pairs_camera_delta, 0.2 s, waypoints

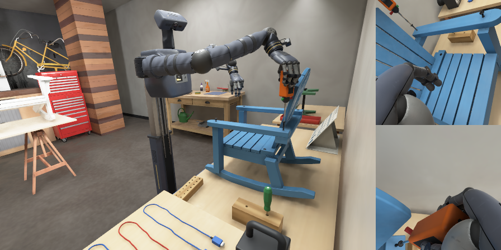R 410 -171 757, 7 96 28, 38 24 -89, 36, tips 20 21 124, 20 72 125, 4 72 126, -12 62 120, -28 67 109. L 313 -211 1228, 7 95 30, -13 -29 95, 73, tips 15 -3 125, 23 -90 126, 6 -91 125, -10 -40 66, -22 -40 59. Base. Camera 664, -7 -95 -30

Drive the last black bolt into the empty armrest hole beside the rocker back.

R: position x=-2 y=+9 z=+5 grip=-15 thumb thumb_x=+0 thumb_y=+28 thumb_z=-8 index index_x=+0 index_y=-19 index_z=-5 middle middle_x=+0 middle_y=-9 middle_z=-2 ring ring_x=+0 ring_y=+0 ring_z=+0 little little_x=+0 little_y=+0 little_z=+0 | L: position x=+0 y=+0 z=+0 grip=-1 thumb thumb_x=+0 thumb_y=+1 thumb_z=+0 index index_x=+0 index_y=+0 index_z=+0 middle middle_x=+0 middle_y=+0 middle_z=+0 ring ring_x=+0 ring_y=+0 ring_z=+0 little little_x=+0 little_y=+0 little_z=+0 | base forward=+0 left=+0 turn_left=+0.0
